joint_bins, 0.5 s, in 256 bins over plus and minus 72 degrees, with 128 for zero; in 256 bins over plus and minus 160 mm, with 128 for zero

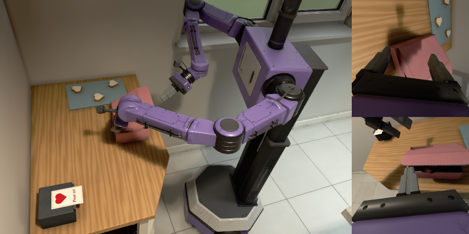R joints 106 32 60 131 -1 70 90, 477 13 188, 76 41 -50, 42 -90 -11, 0. L joints 86 37 87 69 97 63 -3, 669 125 164, 26 -57 -78, -23 -82 52, 87. Torso joints 813. Base. Camera 600 957 971, -14 -72 -68, -99 10 11

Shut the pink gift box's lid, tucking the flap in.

124 122 127 123 119 136 131 6 121 111 132 104 137 135 104 236 128 128 128 128
